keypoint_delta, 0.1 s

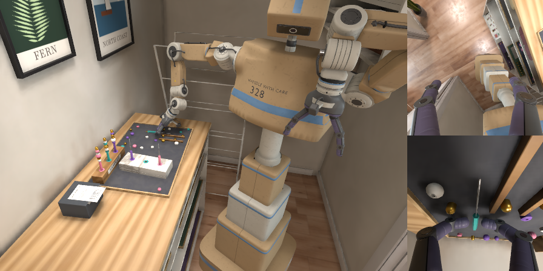R -248 793 1244, -57 82 5, -8 1 -100, 20, tips 0 -18 130, 0 18 130. L 315 380 577, 0 100 0, -77 0 64, 126, tips 0 75 146, 0 -74 147. Base. Camera 806, 2 54 84, 100 -4 0

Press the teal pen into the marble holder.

R500506500501500504500500495t500500499i500500500 L500500500500500500500500500 B500500500
